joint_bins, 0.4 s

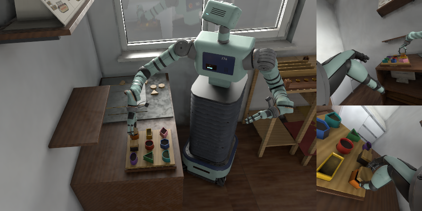R joints 36 53 -20 92 71 -73 33, 580 -329 87, 0 0 -100, 98 22 0, 39, tips 13 15 104, 21 66 105, 5 66 105. L joints -24 19 24 135 117 -67 -8, 309 248 163, 27 -74 -62, -84 14 -53, 81, tips 13 10 103, 18 -89 104, 3 -90 105. Torso joints 203. Base. Camera 1291 274 1005, -67 -40 -63, -47 88 -6

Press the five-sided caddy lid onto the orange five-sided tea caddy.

126 125 127 125 124 133 125 76 128 128 128 128 128 128 128 128 128 128 128 128 128 128 128 128 255 128 128 128 128 128 128 128 128 128 128 128 128 128
